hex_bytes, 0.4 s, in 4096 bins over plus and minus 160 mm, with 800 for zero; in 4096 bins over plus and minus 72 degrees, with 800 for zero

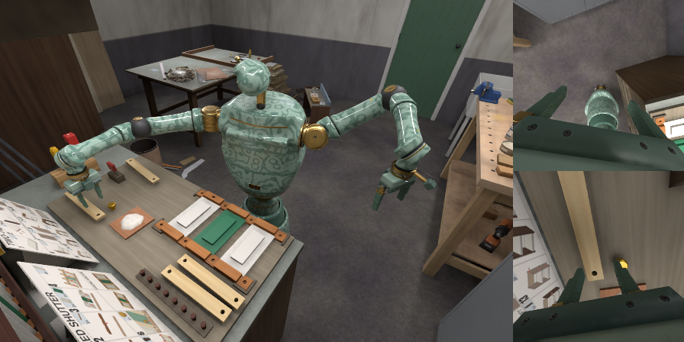R -658 733 755, 1 100 -1, 54 0 84, 52. L 465 609 637, 0 100 0, -91 0 -42, 110. Base. Camera 827, 1 61 80, 100 -1 0

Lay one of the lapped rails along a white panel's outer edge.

9147658847FE800836864800800800800800800000800800800
